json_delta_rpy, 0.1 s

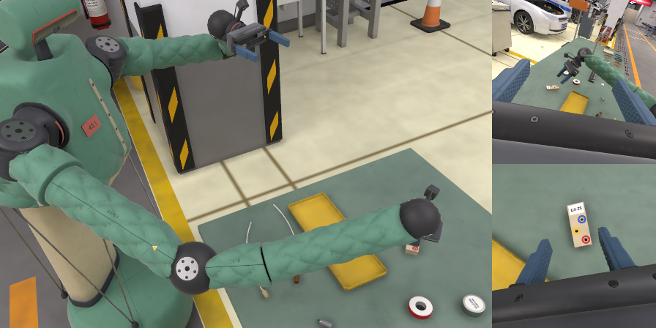R 1068 -172 89, 12 56 -82, 98 -21 0, 62. L 668 127 442, 79 -61 -7, -61 -79 2, 110. Camera 868 -980 984, -20 74 -64, 98 19 -9

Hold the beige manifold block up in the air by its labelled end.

{"right": {"position": {"x": 2.9, "y": 2.6, "z": -11.5}}}
